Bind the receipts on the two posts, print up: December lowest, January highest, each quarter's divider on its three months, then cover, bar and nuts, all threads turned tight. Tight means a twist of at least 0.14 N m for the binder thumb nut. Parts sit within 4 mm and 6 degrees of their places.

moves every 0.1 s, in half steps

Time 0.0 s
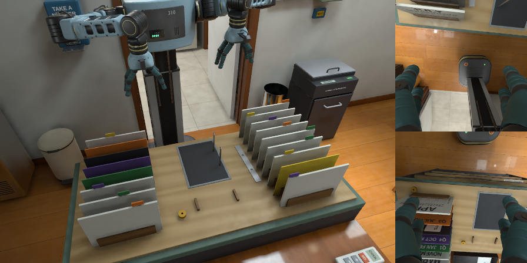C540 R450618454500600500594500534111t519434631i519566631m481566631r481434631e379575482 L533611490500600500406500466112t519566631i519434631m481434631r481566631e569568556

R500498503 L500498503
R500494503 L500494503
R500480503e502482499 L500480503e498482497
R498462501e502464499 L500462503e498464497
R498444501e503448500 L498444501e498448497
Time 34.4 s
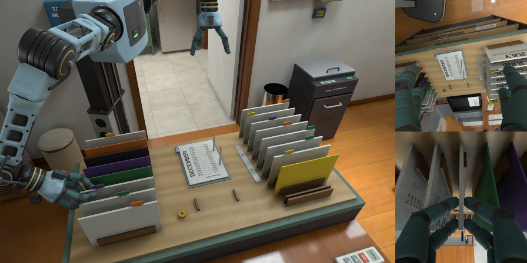C540 R417655364568571517475500597003t519491631i519510631m481510631r481490632e413558391 L509598484501597477600500506112t519566631i519434631m481434631r481566631e498540573

Rt500501499i500498499m500498499r500502499
Rt500512493i500480489m500480489r500520489
Rt500523485i500465475m500465475r500535475
Rt500530479i500458463m500457462r500543462
R497494502m500458463
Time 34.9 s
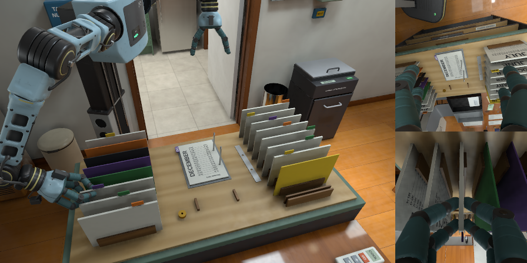C540 R417656364568571517475500597000t519493630i519508630m481508630r481493630e413558391 L509598484501597477600500506112t519566631i519434631m481434631r481566631e498540573

R498478504t500528481r500541464
R498458504
R500428503i500459465
R504406505502500499500
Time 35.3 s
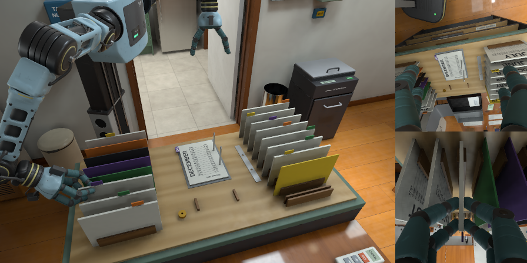C540 R416652364568571517475500597000t519493629i519508630m481508630r481493630e416554391 L509598484501597477600500506112t519566631i519434631m481434631r481566631e498540573

R528396512510500493500e543444518
R558400520518500487500
R591414523526502481500
R611428521531504478500
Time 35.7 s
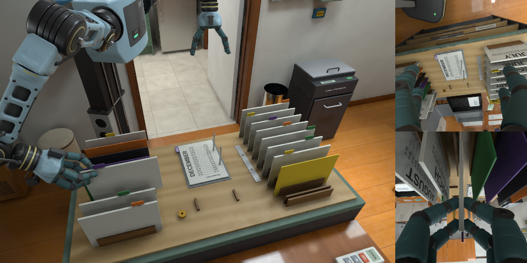C540 R422636366570568521475496597000t519493629i519508630m481508630r481493630e423544395 L509598484501597477600500506112t519566631i519434631m481434631r481566631e498540573

R626442518536508474500e522474514
R634456515537512473500e516486508
R638466517539514472500e511492505
R638476521537518473500e504496502
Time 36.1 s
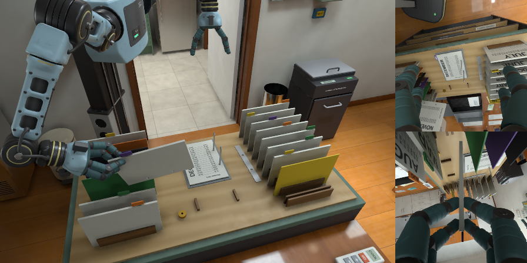C540 R446626369580552529479478595000t519493629i519508630m481508630r481493630e427540397 L509598484501597477600500506112t519566631i519434631m481434631r481566631e498540573

R639482528537520473500e500498500
R637488537537522473500e499502498
R636492548537524476500e499504498
R633496557538526478500e496506498
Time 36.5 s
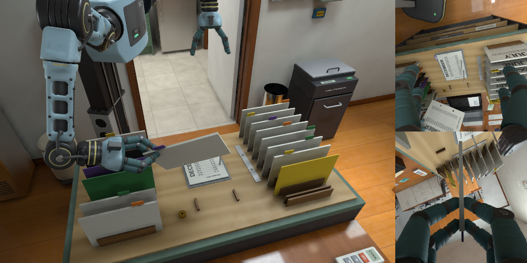C540 R469623374590533528486460591000t519493629i519508630m481508630r481493630e427539398 L509598484501597477600500506112t519566631i519434631m481434631r481566631e498540573

R626498569538528480500e492506496
R619500579539528482500e490512493
R608502592539530482500e486520488
R599504599538530485500
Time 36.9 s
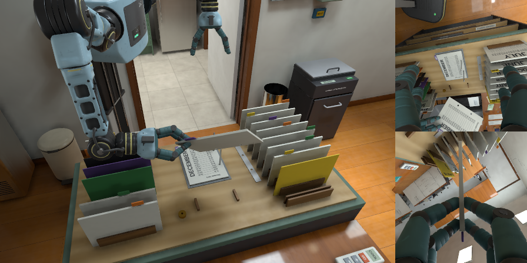C540 R490624386596519519495443582000t519493629i519508630m481508630r481493630e426540397 L509598484501597477600500506112t519566631i519434631m481434631r481566631e498540573

R586506606538530485500
R573508612538530488500
R557514617538530488500
R544516619536532489500
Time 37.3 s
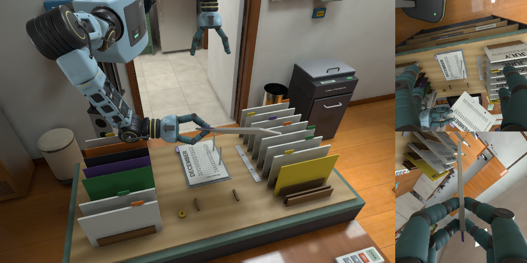C540 R503625403600508504503427568000t519493629i519508630m481508630r481493630e420550393 L509598484501597477600500506112t519566631i519434631m481434631r481566631e498540573

R528522618536532489500
R511526615536532489500t500527482i500459464r500541463
R492530609536532489500
R476534604536532489500e408712557
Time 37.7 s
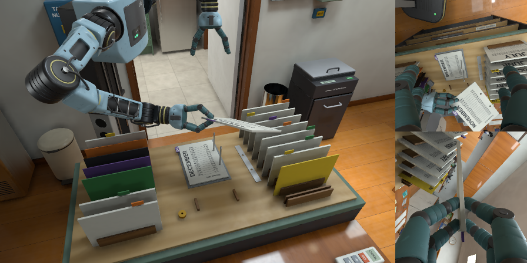C540 R506630421599503486510414550000t519493629i519508630m481508630r481493630e408579390 L509598484501597477600500506112t519566631i519434631m481434631r481566631e498540573

R461540597535534487500
R447546590533534488500
R430554580532534487500
R414560569532534487500
